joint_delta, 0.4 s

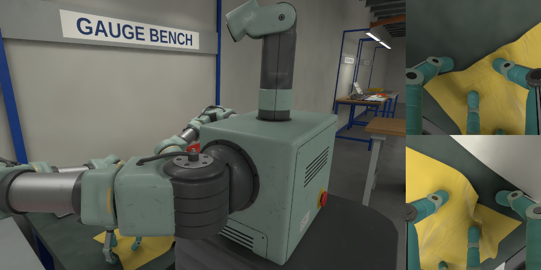R joints 89 18 -105 119 -126 92 76, 375 -33 880, 0 0 -100, -100 3 0, 67, tips 0 -45 149, 37 21 148, -32 19 149. L joints 90 39 -107 125 -127 91 59, 386 156 877, 0 0 -100, 100 -3 0, 58, tips 0 37 148, 33 -19 149, -31 -18 148. Torso joints 374. Base. Camera -167 452 1372, 62 -74 -26, -77 -64 0

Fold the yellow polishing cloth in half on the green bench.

R501499500500500500500534t500487498i515509498m481510498 L499499499498498499500557t500530496i518489498m471483496 B500500500
